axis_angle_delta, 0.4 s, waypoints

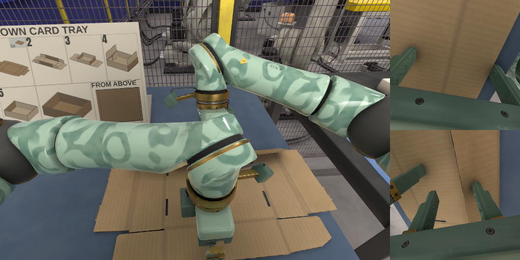R 553 -58 53, -31 -2 -95, 95 5 -31, 52. L 417 -35 14, 3 0 -100, -100 -4 -3, 110. Base. Head -3 40. Camera 258 -4 383, 77 -4 -64, -5 -100 0

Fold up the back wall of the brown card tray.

right position: -0.8 0.0 -0.8; rotation: -0.77 0.58 0.28 0.6; gripper: 5.0
left position: 0.2 0.0 -0.2; rotation: 0.13 -0.99 -0.10 0.8; gripper: 11.0
base: 0.0 0.1 0.0
